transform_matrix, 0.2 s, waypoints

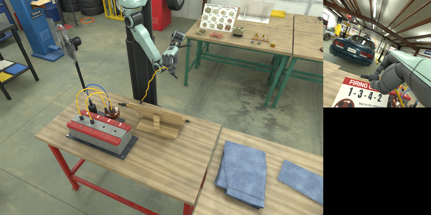R 564 322 416, 54 1 -84, 76 -44 48, 9, tips 21 35 148, 22 71 150, 8 54 75, -14 52 68. Base. Camera 1749 381 1186, -73 -8 -67, -9 100 -2
matrix: 0.366 0.756 0.542 0.564 0.898 -0.440 0.008 0.322 0.245 0.484 -0.840 0.416; gripper: 0.009; thumb: 0.021 0.035 0.148; index: 0.022 0.071 0.150; middle: 0.008 0.054 0.075; ring: -0.014 0.052 0.068
base: 0.000 0.000 0.000

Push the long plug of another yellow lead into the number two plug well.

matrix: 0.412 0.733 0.541 0.552 0.891 -0.448 -0.072 0.269 0.189 0.511 -0.838 0.446; gripper: 0.000; thumb: 0.025 0.069 0.135; index: 0.028 0.038 0.134
base: 0.000 0.000 -0.001
